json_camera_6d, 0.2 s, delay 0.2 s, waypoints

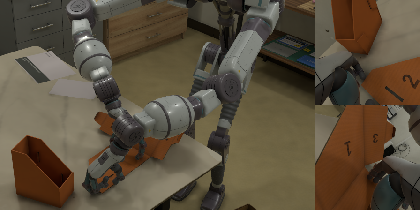R -123 173 1848, -17 94 29, 89 27 -37, 104, tips 21 -4 153, 30 120 154, 6 120 154. L -181 291 1668, 12 79 60, 87 -37 32, 35, tips 23 -20 139, 23 -97 141, 8 -55 93. Base. Camera 1153, 6 -85 -53
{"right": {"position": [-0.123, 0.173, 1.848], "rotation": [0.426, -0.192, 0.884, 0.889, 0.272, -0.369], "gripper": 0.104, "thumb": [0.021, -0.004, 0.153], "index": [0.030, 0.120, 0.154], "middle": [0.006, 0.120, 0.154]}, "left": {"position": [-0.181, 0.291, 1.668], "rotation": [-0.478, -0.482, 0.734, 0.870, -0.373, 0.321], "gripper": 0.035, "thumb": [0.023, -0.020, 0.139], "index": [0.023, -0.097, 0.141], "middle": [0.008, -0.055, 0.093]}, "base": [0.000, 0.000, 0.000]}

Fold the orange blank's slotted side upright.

{"right": {"position": [-0.124, 0.182, 1.854], "rotation": [0.424, -0.199, 0.884, 0.887, 0.286, -0.361], "gripper": 0.089, "thumb": [0.026, -0.002, 0.153], "index": [0.032, 0.115, 0.155], "middle": [0.006, 0.120, 0.155]}, "left": {"position": [-0.174, 0.273, 1.660], "rotation": [-0.481, -0.486, 0.729, 0.867, -0.385, 0.316], "gripper": 0.034, "thumb": [0.023, -0.021, 0.139], "index": [0.023, -0.097, 0.141], "middle": [0.008, -0.055, 0.093]}, "base": [0.000, 0.000, 0.000]}
